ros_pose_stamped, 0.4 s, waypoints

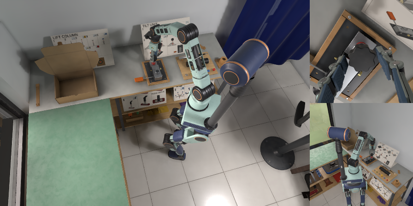R 444 -339 122, 1 -2 -100, -12 -99 2, 61. Base. Camera 188 743 1392, 9 -47 -88, -96 -29 6
pose: {position: {x: 0.4439, y: -0.3391, z: 0.1224}, orientation: {x: 0.998, y: -0.062, z: 0.004, w: 0.010}}
gripper: {position: 0.0608}
base: {forward: 0.0000, left: 0.0000, turn_left: 0.000}

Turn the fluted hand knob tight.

pose: {position: {x: 0.4436, y: -0.3391, z: 0.1222}, orientation: {x: 0.929, y: 0.370, z: 0.000, w: 0.010}}
